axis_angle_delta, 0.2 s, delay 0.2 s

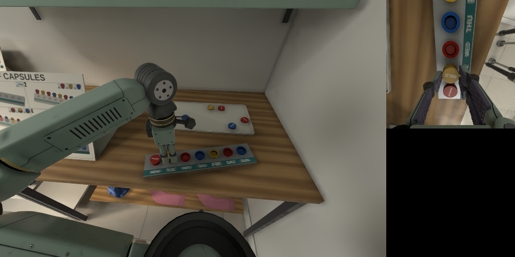R 499 116 866, 0 0 -100, -97 -24 0, 35. Base. Head 6 45. Camera 237 9 1247, 71 8 -70, 11 -99 0

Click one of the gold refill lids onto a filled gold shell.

position: 0.1 0.0 -1.4; rotation: -0.64 -0.73 0.24 0.1; gripper: 0.0
